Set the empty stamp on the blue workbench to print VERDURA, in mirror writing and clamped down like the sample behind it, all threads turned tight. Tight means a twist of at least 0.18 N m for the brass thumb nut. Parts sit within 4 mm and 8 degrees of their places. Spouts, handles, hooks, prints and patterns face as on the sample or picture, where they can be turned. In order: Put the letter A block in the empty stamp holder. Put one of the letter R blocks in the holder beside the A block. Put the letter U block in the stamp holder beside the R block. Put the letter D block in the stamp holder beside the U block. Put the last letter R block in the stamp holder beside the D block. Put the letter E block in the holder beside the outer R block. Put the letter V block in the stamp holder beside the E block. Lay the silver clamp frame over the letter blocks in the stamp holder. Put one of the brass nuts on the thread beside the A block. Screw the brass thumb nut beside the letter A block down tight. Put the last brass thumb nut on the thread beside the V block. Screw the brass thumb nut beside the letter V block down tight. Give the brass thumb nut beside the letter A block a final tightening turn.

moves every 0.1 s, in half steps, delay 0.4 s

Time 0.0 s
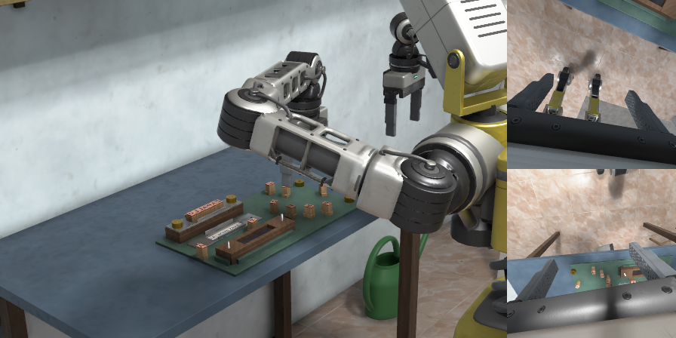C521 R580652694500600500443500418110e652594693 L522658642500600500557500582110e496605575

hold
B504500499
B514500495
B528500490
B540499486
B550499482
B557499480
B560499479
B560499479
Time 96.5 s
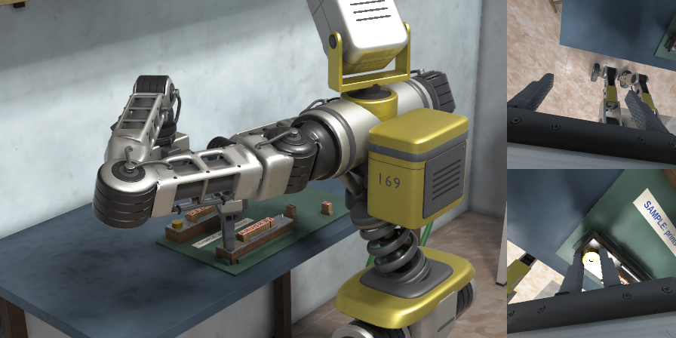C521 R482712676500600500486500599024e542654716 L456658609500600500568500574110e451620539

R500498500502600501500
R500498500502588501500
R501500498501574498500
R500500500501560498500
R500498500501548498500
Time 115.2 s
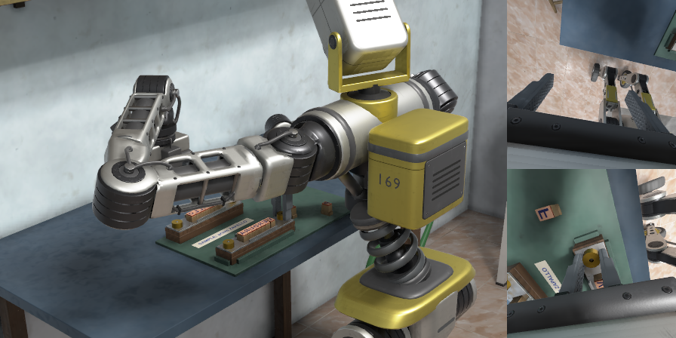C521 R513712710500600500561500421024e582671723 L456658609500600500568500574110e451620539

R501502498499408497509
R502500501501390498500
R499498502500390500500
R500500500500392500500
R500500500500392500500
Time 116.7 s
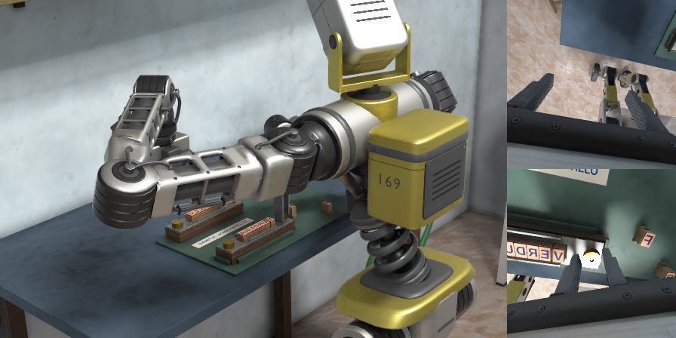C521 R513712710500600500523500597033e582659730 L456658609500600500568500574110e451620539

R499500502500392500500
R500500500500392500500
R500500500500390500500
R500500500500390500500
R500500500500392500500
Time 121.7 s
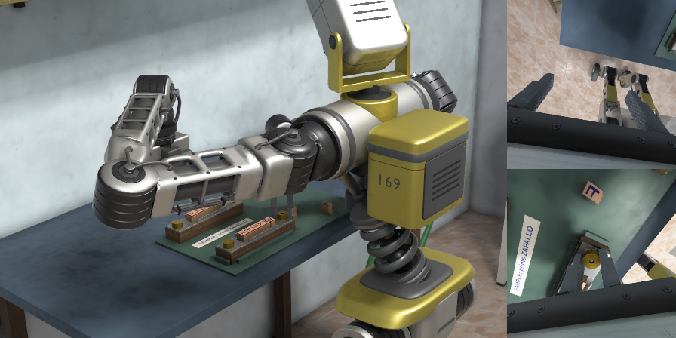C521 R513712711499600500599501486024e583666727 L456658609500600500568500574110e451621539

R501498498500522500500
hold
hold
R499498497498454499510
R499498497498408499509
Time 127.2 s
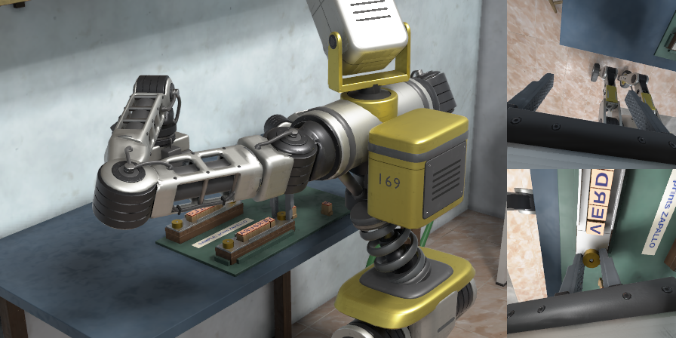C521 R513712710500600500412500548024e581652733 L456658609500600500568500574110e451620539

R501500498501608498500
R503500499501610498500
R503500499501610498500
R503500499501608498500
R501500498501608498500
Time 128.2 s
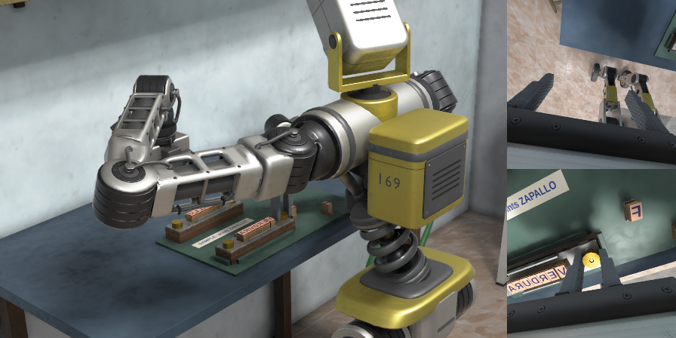C521 R513712711500600500584500555024e582661729 L456658609500600500568500574110e451620539

R501500498500608500500
R501500498498608499500
R501500498498584499500
R499500497500540500500
hold
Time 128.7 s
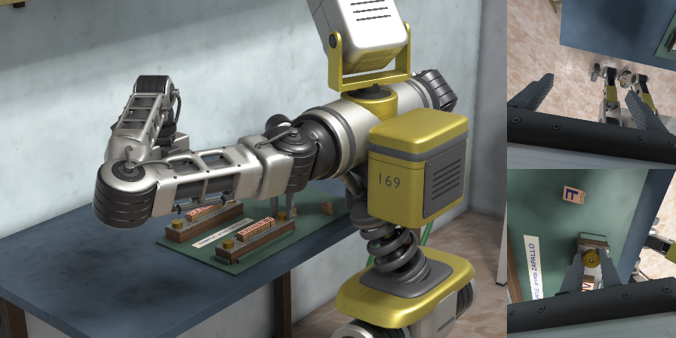C521 R513712711499600500590501457024e583666726 L456658609500600500568500574110e451620539

hold
hold
R501500498498456499510
R501500498498412499509
R501498498501396498500
R500498500500396500500
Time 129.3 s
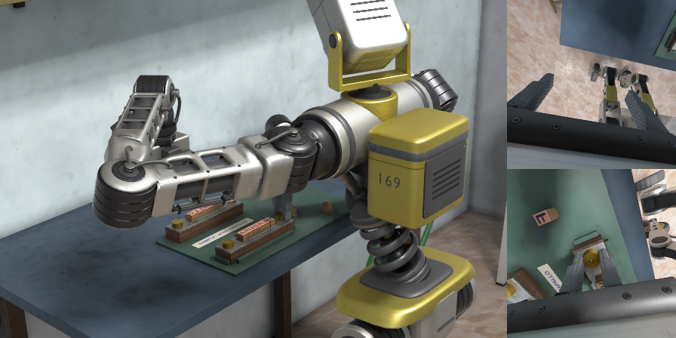C521 R513712711500600500560500420024e583670723 L456658609500600500568500574110e451620539

R500500500500396500500
R501500503500396500500
R500500500500396500500
R500500500500396500500
R500500500500396500500
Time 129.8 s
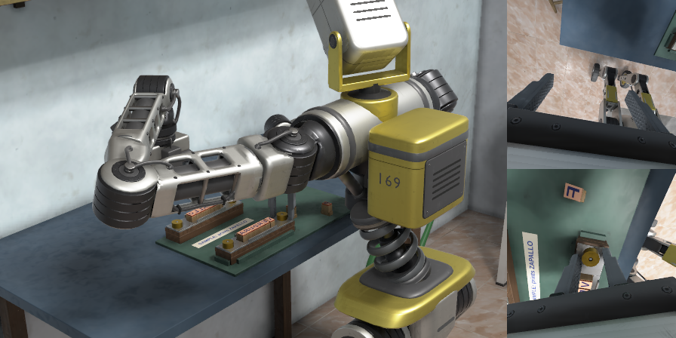C521 R513712710500600500598500479033e582666726 L456658609500600500568500574110e451620539

R500500500500396500500
R499500502500396500500
R500500500498396499500
R500500500501396498500
R500500500500396500500
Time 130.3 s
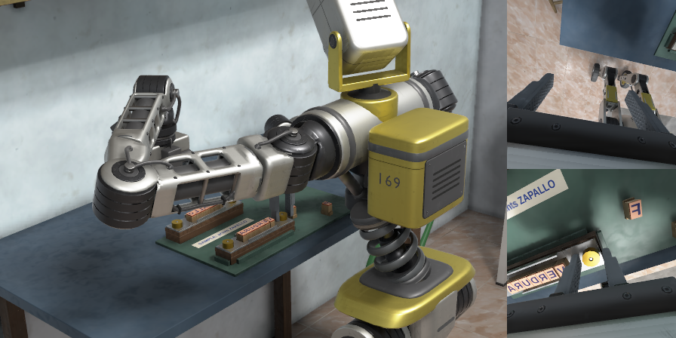C521 R513712710500600500572500570033e582660730 L456658609500600500568500574110e451620539

R500500500500396500500
R500500500500396500500
R500498500500396500500
R500500500498396499500
R500500500500396500500
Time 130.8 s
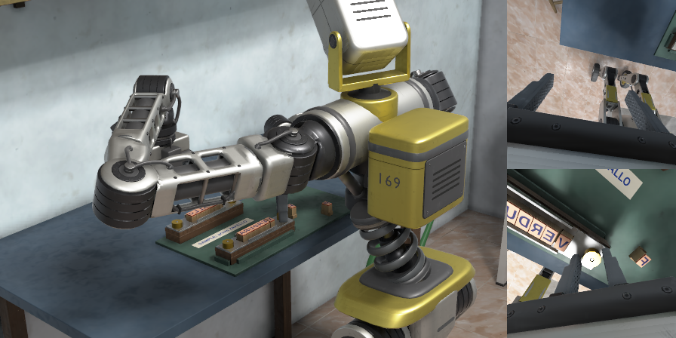C521 R513712710500600500481500598033e581655732 L456658609500600500568500574110e451620539

R500500500500402500500
R500500500500438500500
hold
hold
hold
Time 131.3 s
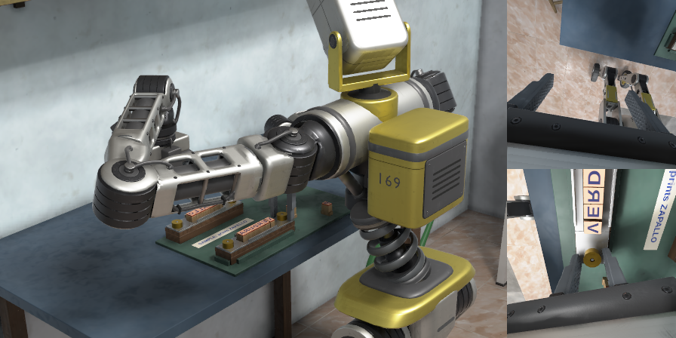C521 R513712710500600500408500538033e581651734 L456658609500600500568500574110e451620539

R500500500500500500467
hold
hold
hold
R500500500501524498500
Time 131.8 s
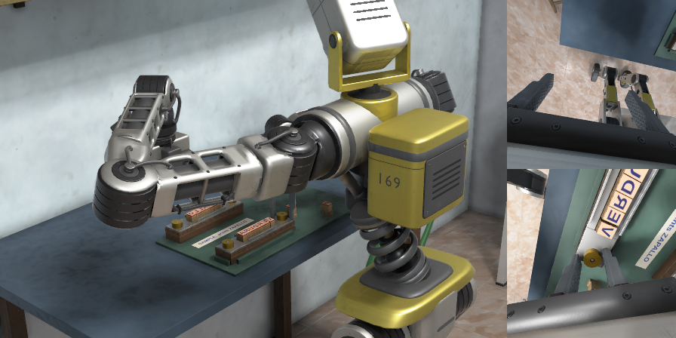C521 R513712710499600500401499512033e581650734 L456658609500600500568500574110e451620539

R500500500501566498500
R500500500500592500500
R502500501500600500500
R502500501500602500500
R501500498500604500500
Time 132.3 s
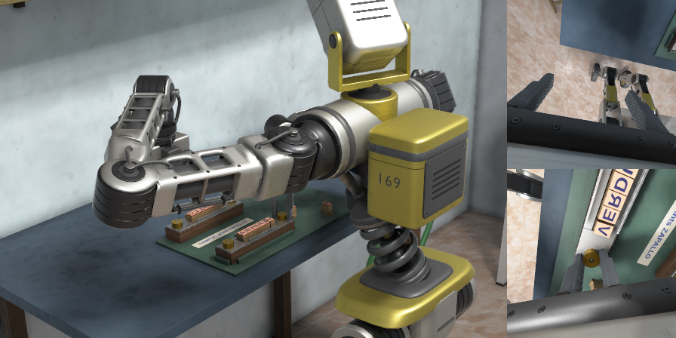C521 R513712710500600500403500526024e581650734 L456658609500600500568500574110e451620539

R501500498500604500500
R501500498500602500500
R501500498500602500500
R501498498500604500500
R501498498500604500500
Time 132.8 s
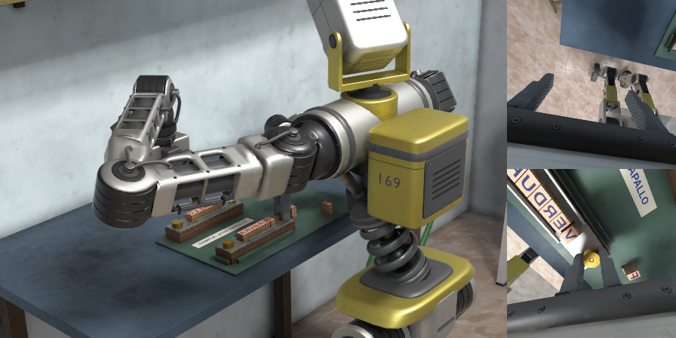C521 R513712710500600500466500594024e582654732 L456658609500600500568500574110e451620539

R501500498500602500500
R501500498500602500500
R501500498498602499500e499514493
R501500498498596499500
R501498498500582500500
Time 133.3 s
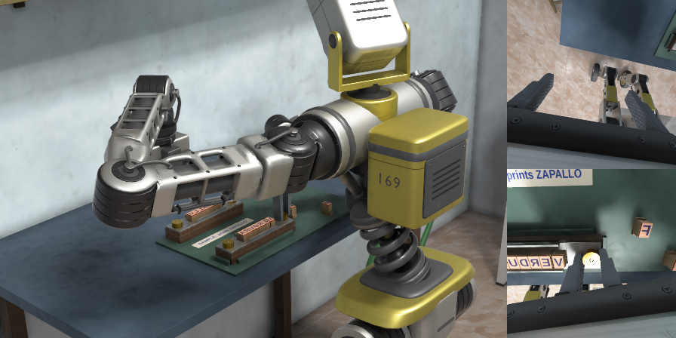C521 R513712711500600500558500581024e582659730 L456658609500600500568500574110e451620539

R501498498500566500500
R501498498500554500500
R501500498498538499500
R501500498498518499500
hold
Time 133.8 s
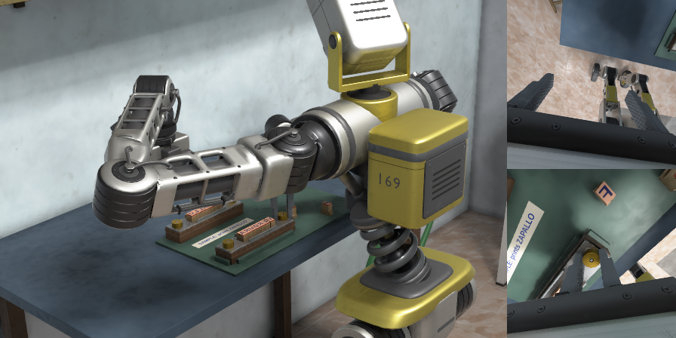C521 R513712711500600500600500508024e583664728 L456658609500600500568500574110e451620539

hold
R501498498500542500500
R501498498500586500500
R499498497500602500500
R499500497500596500500
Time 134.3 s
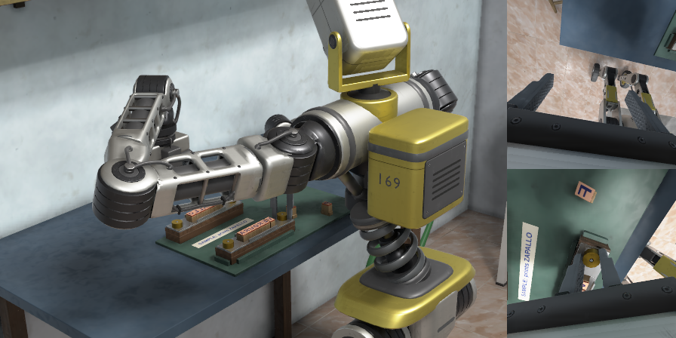C521 R513712711500600500599500485024e583665727 L456658609500600500568500574110e451620539

R501500498500560500500
hold
hold
hold
R501500498498454499510
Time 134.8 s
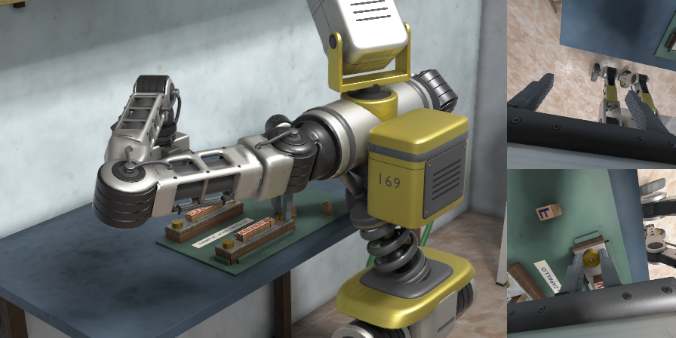C521 R513712710500600500563500422024e582670724 L456658609500600500568500574110e451620539

R501500498499410497509
R500498500501394498500
R499498502500392500500
R500500500500392500500
R500500500500392500500
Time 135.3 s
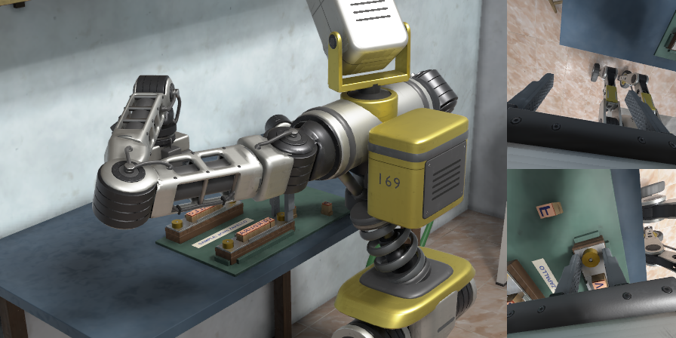C521 R513712710500600499576500436034e583670724 L456658609500600500568500574110e451620539

R500500500498392499500
R499500502498392499500
R501500503500394500500
R500500500500394500500
R501500498500392500500
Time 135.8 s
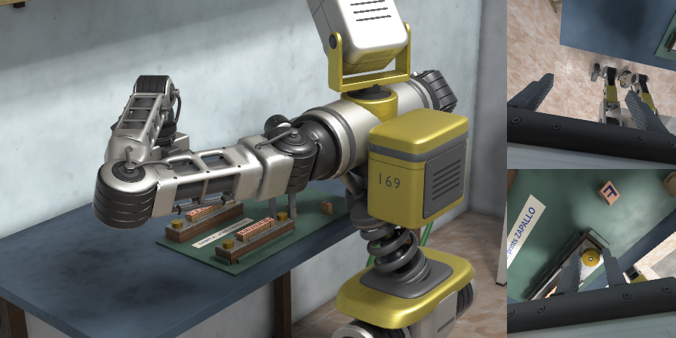C521 R513712710500600500595500532033e582663728 L456658609500600500568500574110e451620539

R500500500500400500500
R499500502500438500500
R500500500498478499500
hold
hold
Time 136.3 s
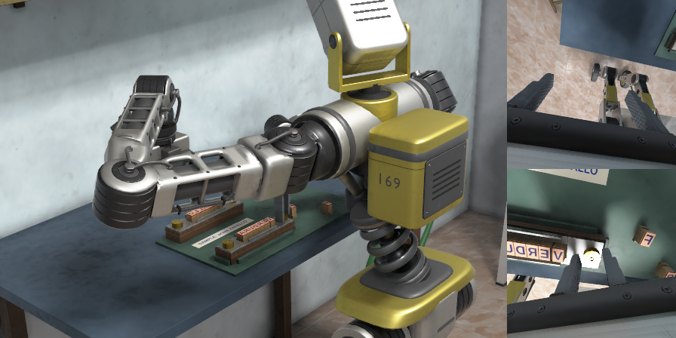C521 R513712710500600501524499597033e582658731 L456658609500600500568500574110e451620539

R500500500500500500467
hold
hold
hold
R500500500500508500500
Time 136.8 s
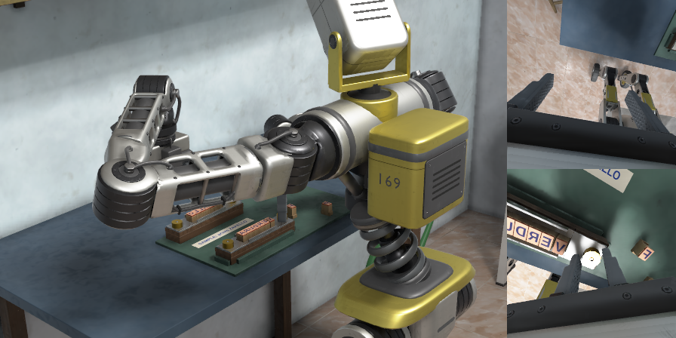C521 R513712710500600500506500600033e582656731 L456658609500600500568500574110e451620539

R500500500502544501500
R500500500502584501500
R500500500500600500500
R500500500500596500500
R500500500502560501500
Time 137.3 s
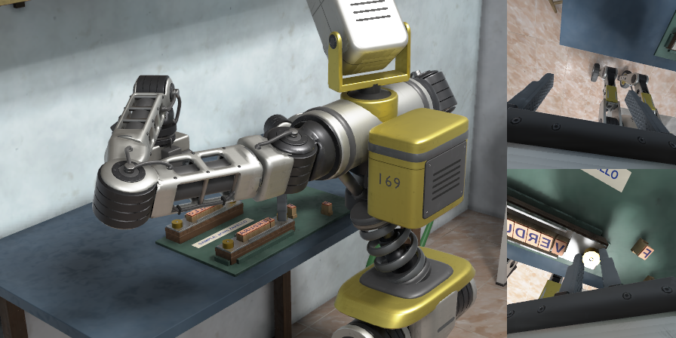C521 R513712710501600500512500599024e582657731 L456658609500600500568500574110e451620539

hold
R500500500500504500500
hold
hold
R500500500502542501500
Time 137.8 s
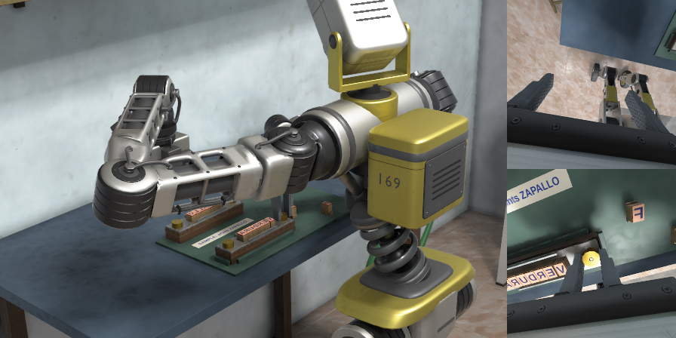C521 R513712710500600500574500568024e582660729 L456658609500600500568500574110e451620539

R500500500502586501500
R500500500500602500500
R500500500500596500500
R500500500501562498500
R500500500501524498500
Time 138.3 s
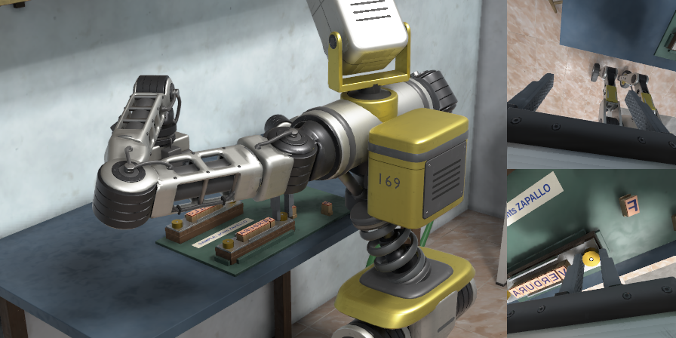C521 R513712710500600500588500548024e582661729 L456658609500600500568500574110e451620539

hold
hold
R502500501501504498521
hold
hold
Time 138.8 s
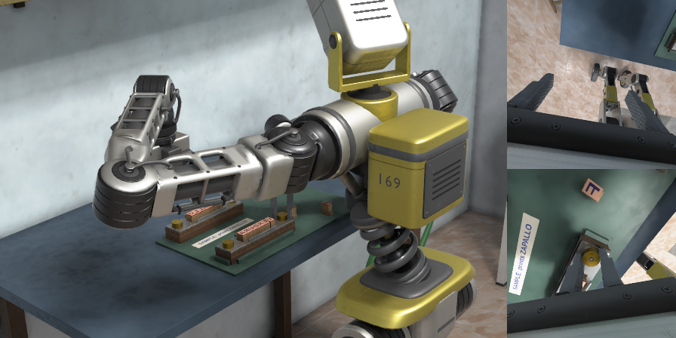C521 R513712710500600499600500496024e582665727 L456658609500600500568500574110e451620539

R500500500502502501500
hold
R500500500
R500490500
R500474500
R500448500e491474514
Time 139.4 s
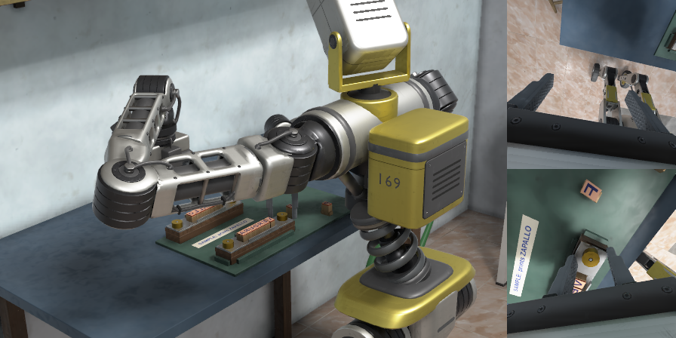C521 R513712710500600500600500495045e582665727 L456658609500600500568500574110e451620539

R499418502e487446527
R508406511e496424536
R522410524e516416536
R529436531e527436523
R529470531
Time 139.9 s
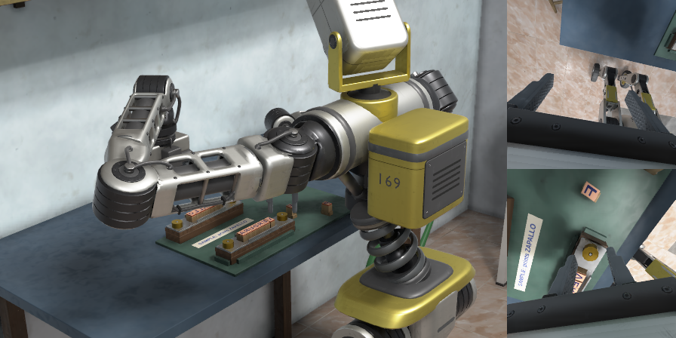C521 R513706710500600500600500494045e582662728 L456658609500600500568500574110e451620539

R522494524
hold
hold
hold
R487504485500486500490
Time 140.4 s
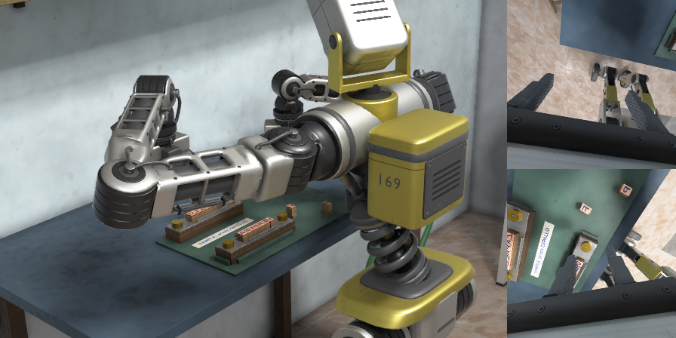C521 R518687716500600500600500494045e586646736 L456658609500600500568500574110e451620539

R471508469500468500500
R448512445500444500500
R433516427500422500500
R425518416500412500500
R422520413500410500500
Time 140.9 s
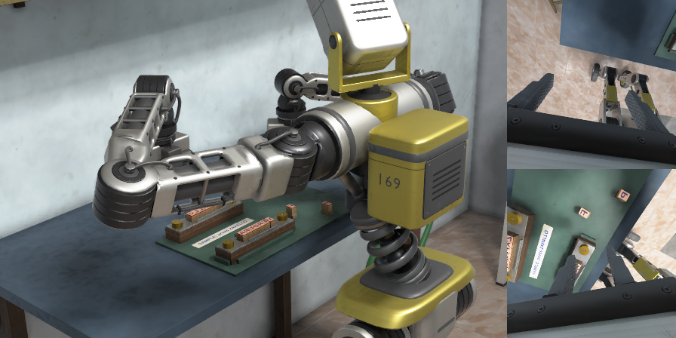C521 R519687716500600500600500499039e587646736 L456658609500600500568500574110e451620539

R422522413500410500500
R424526413500410500500
R428536418500412500500
R435544427499416502500
R457546451499434502500
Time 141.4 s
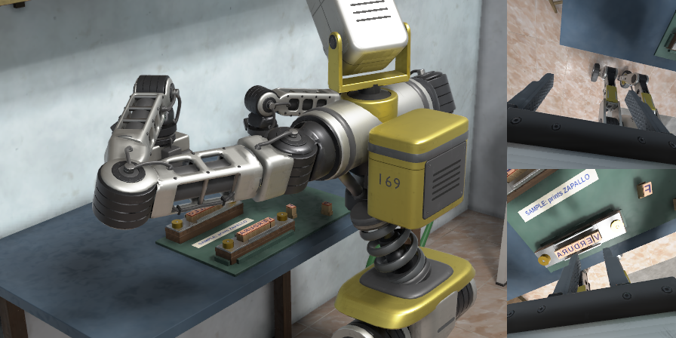C521 R501691697500600500577500564035e563649730 L456658609500600500568500574110e451620539

R478540476499458502500
R492524494499480502500
R498508499
R500500500500500500500
hold
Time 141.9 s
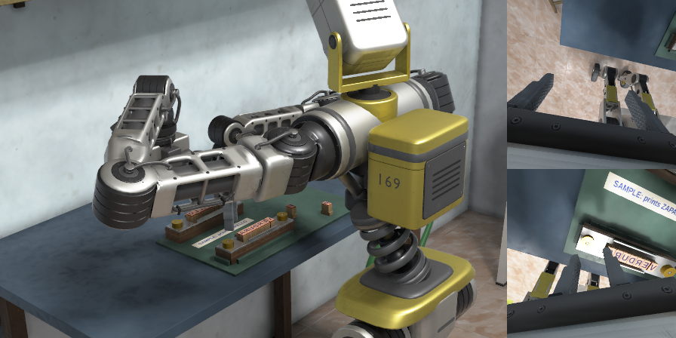C521 R483702677501600501510499600035e542651718 L456658609500600500568500574110e451620539

R499502502
R499514502
R498528504
R499532502
R500530500
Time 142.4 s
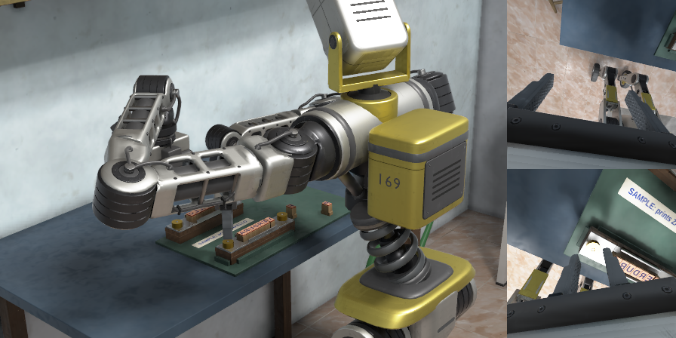C521 R482705675500600500500500600035e541651717 L456658609500600500568500574110e451620539

R500516500
R500504500
hold
hold
R500500500500500500465
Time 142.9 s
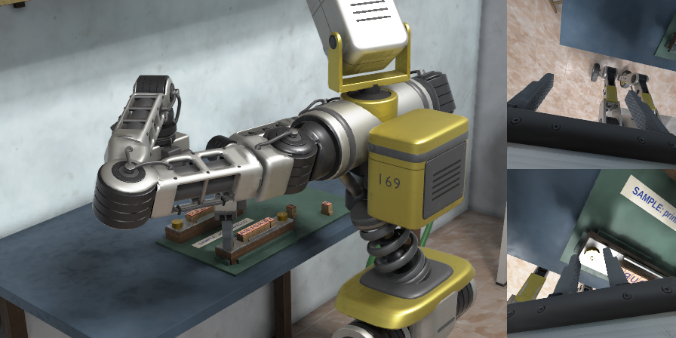C521 R482712676500600500501500600035e541654716 L456658609500600500568500574110e451620539

hold
hold
hold
hold
hold
R501500498500520500500
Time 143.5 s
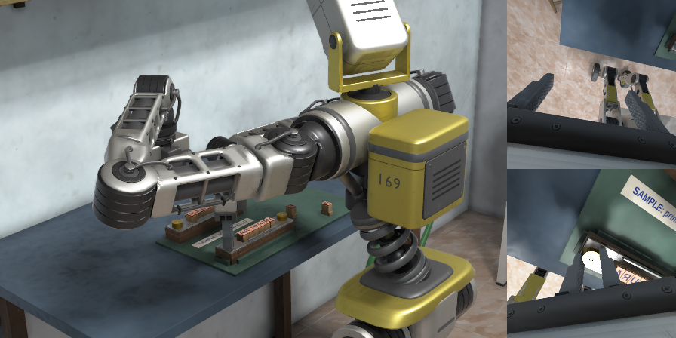C521 R482712676500600500501500600024e542654716 L456658609500600500568500574110e451620539

R501500498500558500500
R501500498500580500500
R500500500500580500500
R500500500500570500500
R501500498500560500500
R501500498500544500500
R501500498500524500500
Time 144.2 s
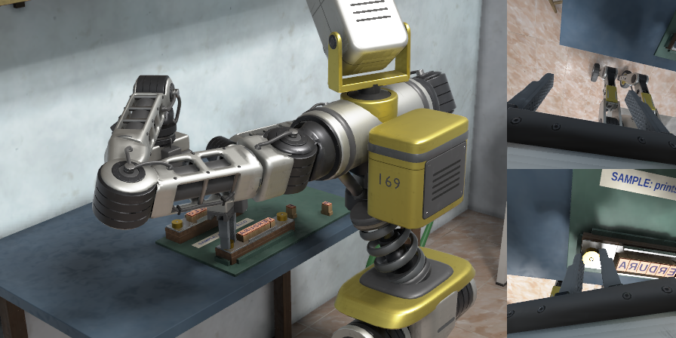C521 R482712676500600501540499592024e542656715 L456658609500600500568500574110e451620539

hold
hold
R501500498498510499521
hold
hold
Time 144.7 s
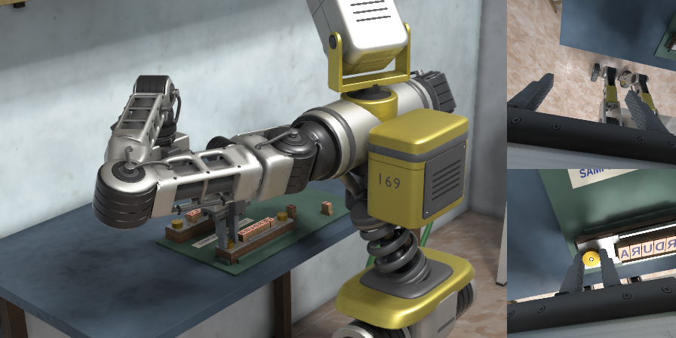C521 R482712676500600501568499573024e543659714 L456658609500600500568500574110e451620539

hold
hold
hold
R500492500
R500474500
R501448503
